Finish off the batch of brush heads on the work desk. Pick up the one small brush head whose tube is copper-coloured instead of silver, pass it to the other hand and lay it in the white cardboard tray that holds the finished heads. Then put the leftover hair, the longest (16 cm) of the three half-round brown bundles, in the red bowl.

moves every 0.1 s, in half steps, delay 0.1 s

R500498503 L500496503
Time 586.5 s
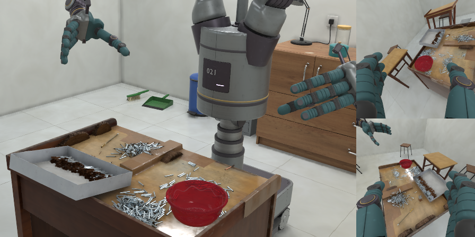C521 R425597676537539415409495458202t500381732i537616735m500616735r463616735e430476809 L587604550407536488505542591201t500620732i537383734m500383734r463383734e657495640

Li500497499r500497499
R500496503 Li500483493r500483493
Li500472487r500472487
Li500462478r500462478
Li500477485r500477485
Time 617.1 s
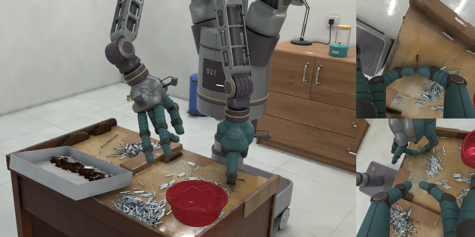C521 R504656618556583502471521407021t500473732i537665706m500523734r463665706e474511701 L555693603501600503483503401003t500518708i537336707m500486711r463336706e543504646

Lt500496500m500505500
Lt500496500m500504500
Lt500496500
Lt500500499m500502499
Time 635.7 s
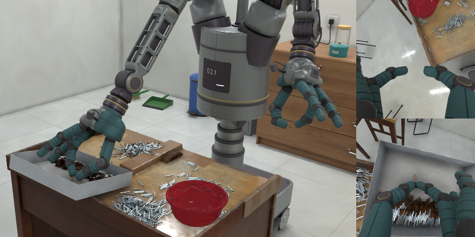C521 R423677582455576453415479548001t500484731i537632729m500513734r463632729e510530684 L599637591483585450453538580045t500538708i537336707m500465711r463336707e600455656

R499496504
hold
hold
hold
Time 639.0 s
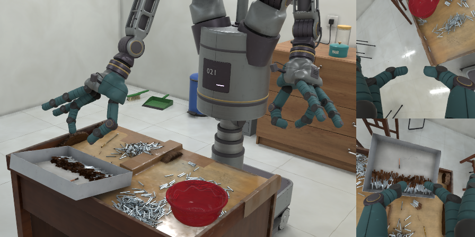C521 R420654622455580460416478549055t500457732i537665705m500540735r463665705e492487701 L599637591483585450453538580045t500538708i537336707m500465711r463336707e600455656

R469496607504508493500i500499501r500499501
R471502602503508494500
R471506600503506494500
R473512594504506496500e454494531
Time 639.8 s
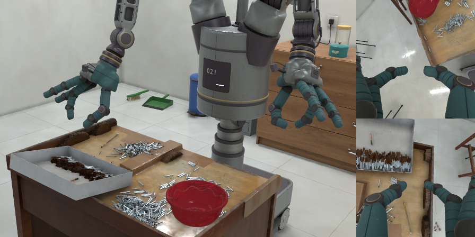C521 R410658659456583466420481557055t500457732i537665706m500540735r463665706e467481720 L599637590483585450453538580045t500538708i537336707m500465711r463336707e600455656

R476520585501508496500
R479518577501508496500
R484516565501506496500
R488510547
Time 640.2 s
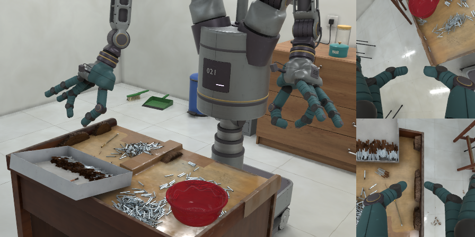C521 R406664676457585469423483561055t500457732i537665706m500540735r463665706e457482728 L599637591483585450453538580045t500538708i537336707m500465711r463336707e600455656

R491504533501502499500
R495500517501502499500
hold
hold
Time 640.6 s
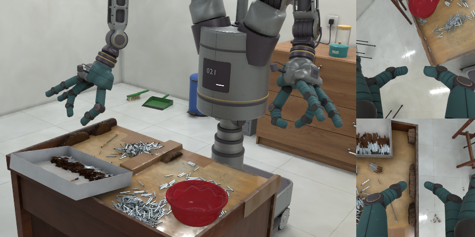C521 R405664681457585470423483562055t500457732i537665706m500540735r463665706e454482731 L598637591483585450453538580045t500538708i537336707m500465711r463336707e600455656

R501498501
hold
R501498501
R503498500
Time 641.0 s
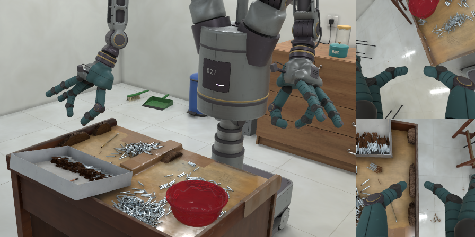C521 R405665681457585470423483562055t500457732i537665706m500540735r463665706e455482730 L598637591483585450453538580045t500538708i537336707m500465711r463336707e600455656

hold
hold
hold
R504504493501500501500
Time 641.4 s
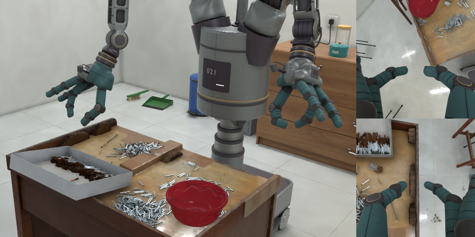C521 R405665680457585470423483562055t500457732i537665706m500540735r463665706e455482730 L599637591483585450453538580045t500538708i537336707m500465711r463336707e600455656

R511510483
R519520469503502506500
R523528464504502507500
R525530460504500507500e559542424
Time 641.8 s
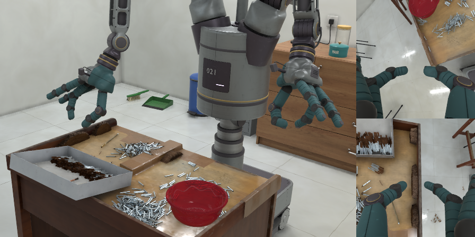C521 R408668675455585472424480562055t500457732i537665706m500540735r463665706e461487720 L598637591483585449453538580045t500538708i537336707m500465711r463336707e600455656

R522530466506500506500e557540432
R514530480e534540453
R507530493e511540472
R501526501
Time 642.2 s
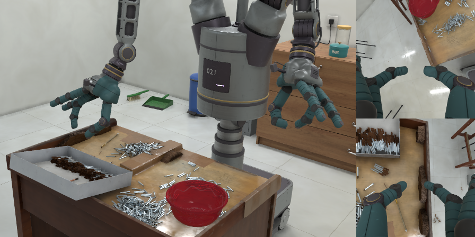C521 R411675669453584475425476562055t500457732i537665706m500540735r463665706e469494711 L599637590483585450453538580045t500538708i537336707m500465711r463336707e600455656

R500520503
R501514501
R504512499499500501500
R511510494
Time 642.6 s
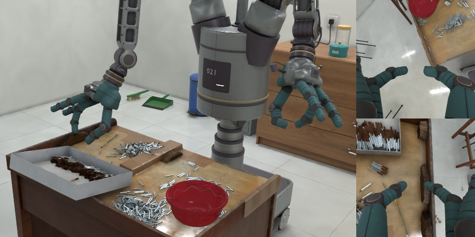C521 R411680669452584475425476561055t500457732i537665706m500540735r463665706e468498709 L599637591483585450453538580045t500538708i537336707m500465711r463336707e600455656

R517506491
R521504487499500499500
R520504486499500496500
R521502484497500494500
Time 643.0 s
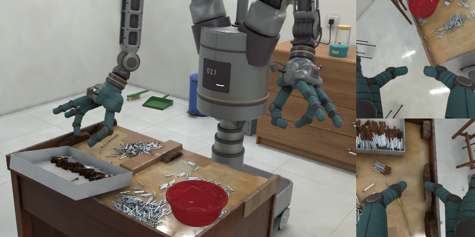C521 R415682666452584474425476562055t500457732i537665706m500540734r463665706e470500707 L599637591483585450453538580045t500538708i537336707m500465711r463336707e600455656

R521500487496500496500m500501500
R520496488496500496500
R517490488496498496500
R508482494
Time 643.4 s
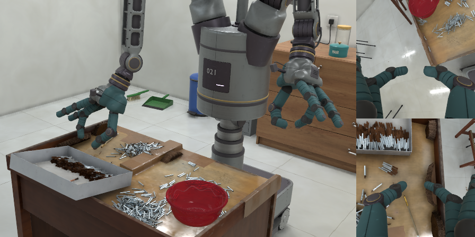C521 R419682663454585473424479562056t500457732i537665706m500541734r463665706e470499707 L599637591483585450453538580045t500538708i537336707m500465711r463336707e600455656

R499478504
R483484514
R472494523500500497500
R469504526499500496500
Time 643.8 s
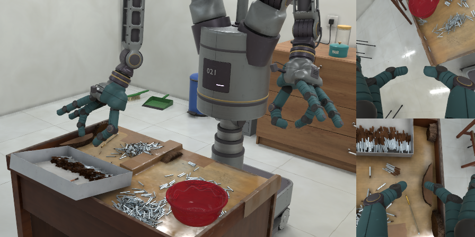C521 R418679664455585472424480562056t500457732i537665706m500541734r463665706e467496711 L599637591483585450453538580045t500538708i537336707m500465711r463336707e600455656

R472508523497500497500
R483512514496500496500
R496514504496500496500
R507510496496500496500
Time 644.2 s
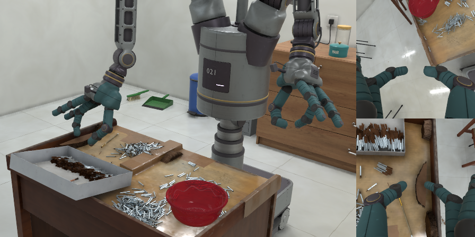C521 R413682667458586470423484562056t500457732i537665706m500541734r463665706e459499716 L599637591483585450453538580045t500538708i537336707m500465711r463336707e600455656

R517504491
R521498487496500496500m500499500
R524498484
R522498485497500497500m500498500
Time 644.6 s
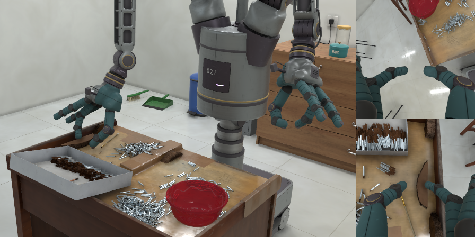C521 R417683665459586469423487563057t500457732i537665706m500542735r463665706e459499716 L599637591483585450453538580045t500538708i537336707m500465711r463336707e600455656

R524498484m500497500
R517496488
R511492491
R506486497m500497500
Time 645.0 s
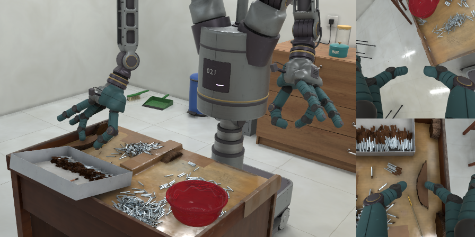C521 R421683661460586468423487563057t500457732i537665706m500542735r463665706e461499714 L599637591483585450453538580045t500538708i537336707m500465711r463336707e600455656

R500478503
R489480512
R479488519m500501500
R475498520e485506510
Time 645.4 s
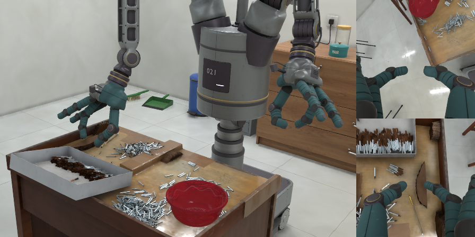C521 R420679662460586468423488563054t500457732i537665706m500539735r463665706e460496716 L599637591483585450453538580045t500538708i537336707m500465711r463336707e600455656

R478502517
R488502513
hold
hold
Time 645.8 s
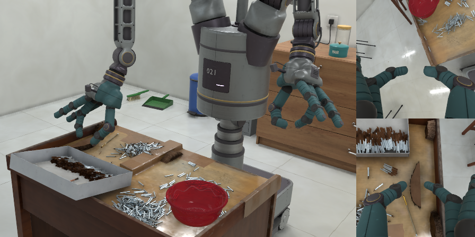C521 R416680665461586468423488563055t500457732i537665706m500540735r463665706e458497718 L599637591483585450453538580045t500538708i537336707m500465711r463336707e600455656

hold
hold
R501502499499500499500
R503508494496500496500
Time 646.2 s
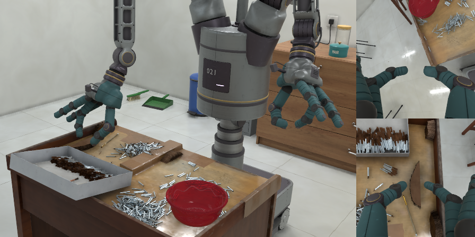C521 R417680665460586468423488563055t500457732i537665706m500540735r463665706e458497718 L599637591483585450453538580045t500538708i537336707m500465711r463336707e600455656

R503516497494500492500
R499520501493500490500
R497518503493500493500
R500512503494500494500
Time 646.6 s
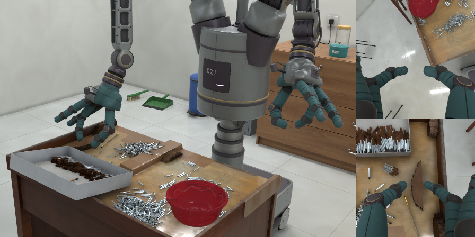C521 R417684664464587465423494563055t500457732i537665706m500540735r463665706e451501722 L599637591483585450453538580045t500538708i537336707m500465711r463336707e600455656

R500504503496500496500
hold
hold
Rt500502500m500497500
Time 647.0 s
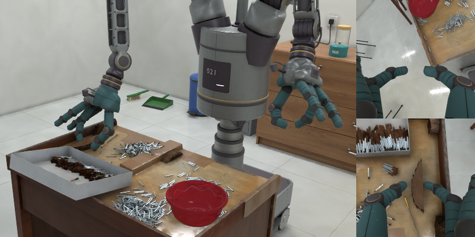C521 R417686664466587463423497563055t500457732i537665706m500540735r463665706e448503725 L599637591483585450453538580045t500538708i537336707m500465711r463336707e600455656

Rt500505500m500495500
Rm500495500
Rt500505500m500495500
Rt500504500m500495500
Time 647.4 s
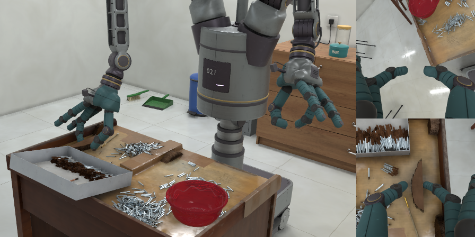C521 R417686664466587463423497563047t500460732i537665706m500536735r463665706e448503725 L598637591483585450453538580045t500538708i537336707m500465711r463336707e600455656

Rt500504500m500495500
Rt500504500m500495500
Rt500504500m500494500
Rt500504501m500494500
